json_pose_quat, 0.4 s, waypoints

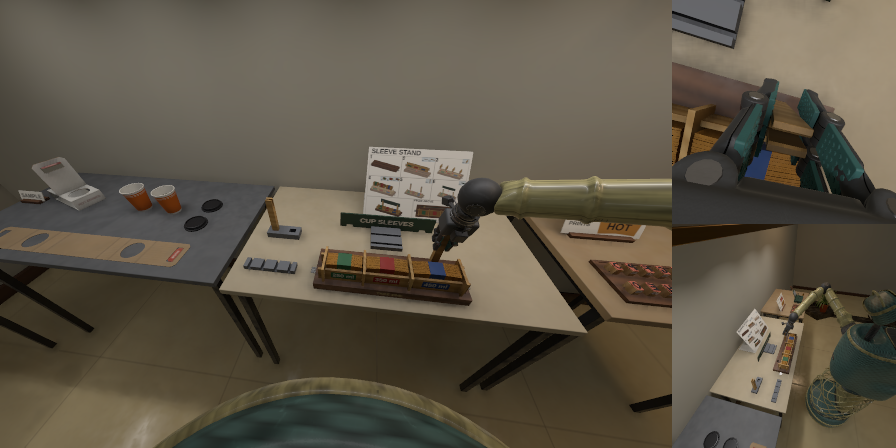R 657 -279 936, 32 -1 -95, -4 -100 0, 23. Base. Camera 134 7 1443, 75 7 -66, 9 -100 0
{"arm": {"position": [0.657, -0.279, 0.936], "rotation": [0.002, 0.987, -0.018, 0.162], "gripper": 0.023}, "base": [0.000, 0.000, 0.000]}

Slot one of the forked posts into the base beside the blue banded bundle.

{"arm": {"position": [0.658, -0.279, 0.928], "rotation": [0.002, 0.986, -0.017, 0.165], "gripper": 0.000}}
